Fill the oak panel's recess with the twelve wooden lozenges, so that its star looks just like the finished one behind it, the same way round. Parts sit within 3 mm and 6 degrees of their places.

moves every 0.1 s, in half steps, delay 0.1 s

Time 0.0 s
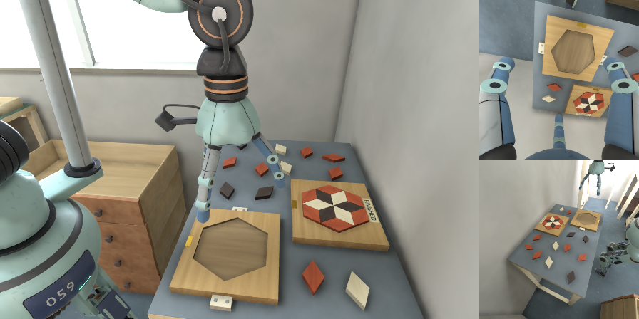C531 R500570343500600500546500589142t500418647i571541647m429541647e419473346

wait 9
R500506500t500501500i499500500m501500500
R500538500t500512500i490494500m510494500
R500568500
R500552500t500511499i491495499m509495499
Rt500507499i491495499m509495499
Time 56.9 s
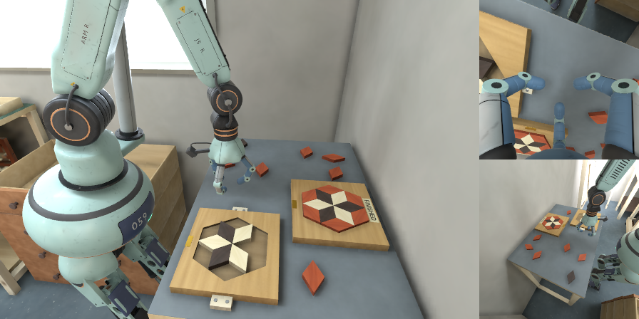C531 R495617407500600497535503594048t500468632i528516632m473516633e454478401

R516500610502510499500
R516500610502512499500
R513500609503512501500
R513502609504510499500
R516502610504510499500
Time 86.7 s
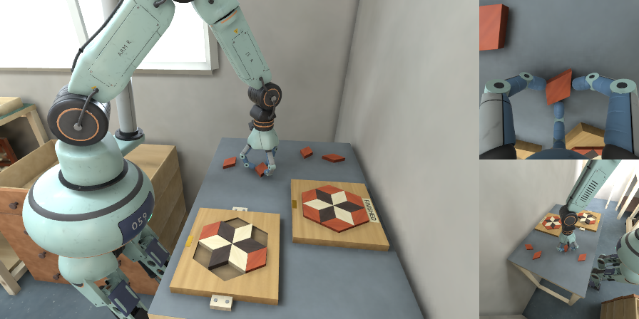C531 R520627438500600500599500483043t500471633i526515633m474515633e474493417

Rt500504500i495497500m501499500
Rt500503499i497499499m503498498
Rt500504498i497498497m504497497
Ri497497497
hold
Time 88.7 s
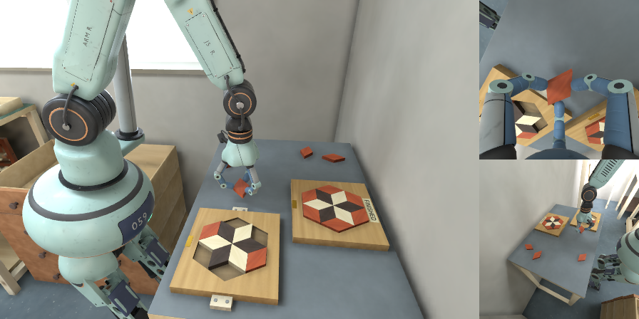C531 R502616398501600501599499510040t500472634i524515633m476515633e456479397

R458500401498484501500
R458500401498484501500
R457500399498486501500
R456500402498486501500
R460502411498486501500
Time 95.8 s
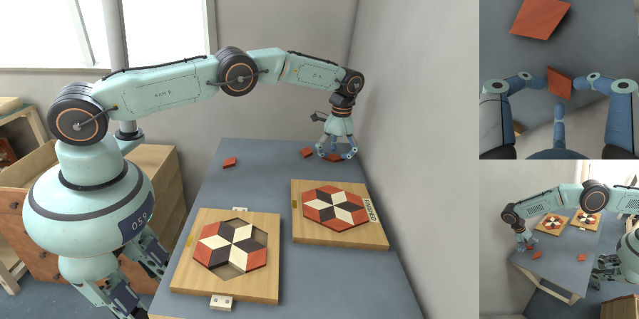C531 R582625454502600500595498530048t500468633i528516633m473516632e500546428

hold
hold
Rt500504499i496498499m504497500
hold
hold
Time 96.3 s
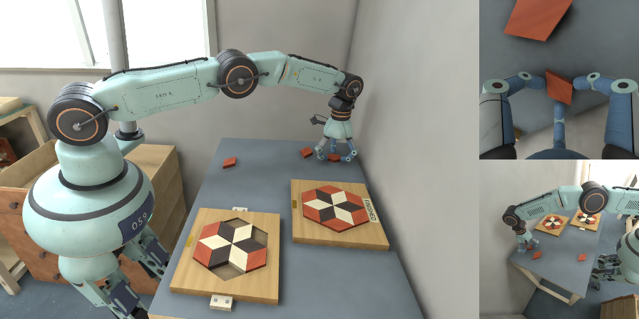C531 R582627454502600500595498530047t500469633i527516633m473516632e500547428

Rt500504500i496497500m504498500
Rt500506500i500499500m501500500
Rt500503499i498498499m503499499
Ri497498498
Rm503498498
hold
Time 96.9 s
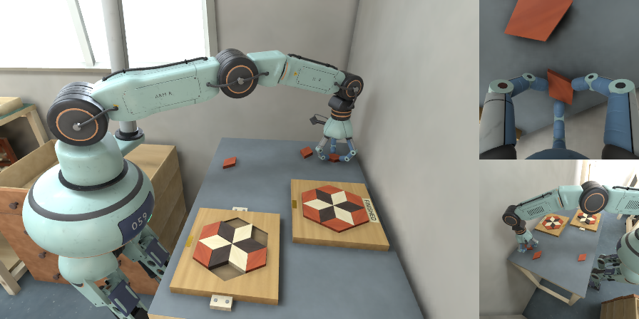C531 R582626453502600500595498530040t500473633i525515633m476514633e500547428

hold
R500490500
R499478498m503500499
R493466493
R484462487
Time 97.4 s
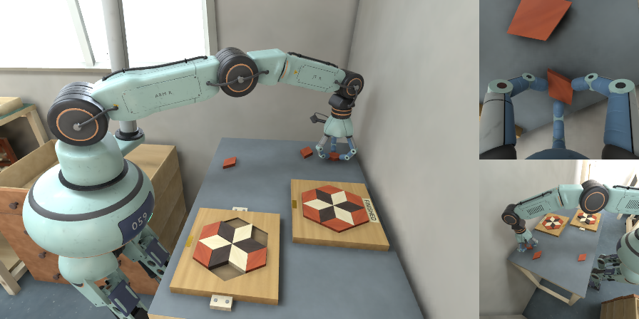C531 R582624453502600500595498530039t500473632i525515633m476513632e500545428

R471462471
R458468458501498502500
R442478442
R430492431
R423498429498498501500
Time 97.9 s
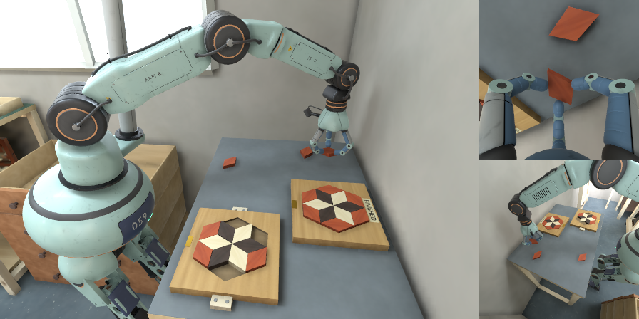C531 R573616444502600501595498531040t500473632i525515633m476513632e494522421

R422500427
R423500429499498503500
R422500427499498503500
R424500426499498503500
R425500427
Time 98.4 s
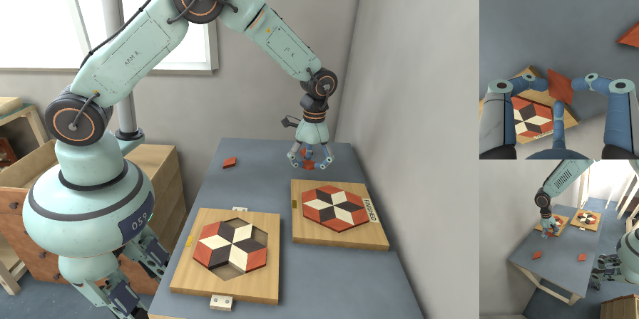C531 R552615424502600501594498533040t500473632i525515633m476513632e482501410

R425500427499498503500
R425500427
R425500427498498501500
R423500429
R423500429499498503500
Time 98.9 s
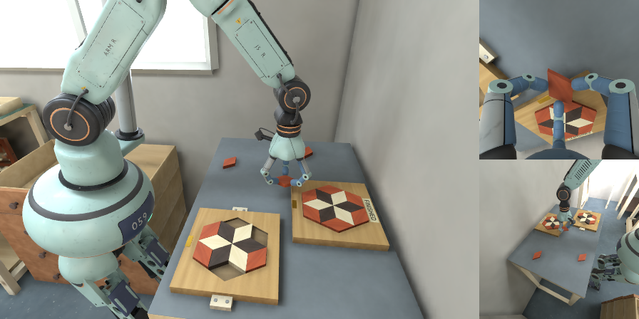C531 R531615404501600501594499534040t500473632i525515633m476513632e471489400

R426500429
R428500428
R426500429498498501500
R432502435
R442504445498498501500
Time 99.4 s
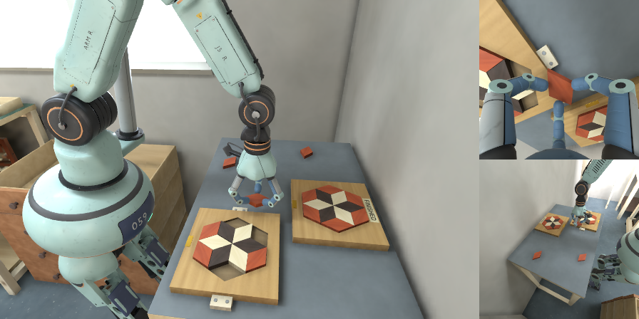C531 R513616386501600501593499536039t500473632i525515633m476513632e460482392

R458506458
R471506471
R486504486
hold
hold
